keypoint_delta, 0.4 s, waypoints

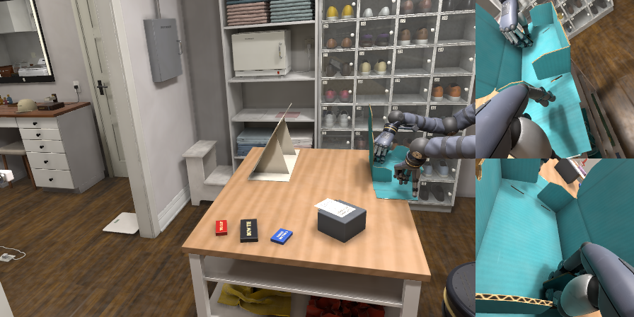R 642 665 1585, -17 98 -2, -65 -13 -75, 0, tips 13 40 123, 21 51 126, 5 52 123, -13 53 121, -26 54 109. L 617 642 1244, -2 100 -2, -8 -3 -100, 96, tips 15 12 123, 24 -106 124, 6 -106 125, -10 -40 66, -21 -39 60. Base. Camera 1523, -3 36 93, 100 7 0

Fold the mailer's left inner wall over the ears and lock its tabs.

R496523504507502497507502497t506527488i499485492m500494498r501498500l499497499 L538510469531511526450488518t500501500i500499500m500500500r500500500l500500500 B500500500
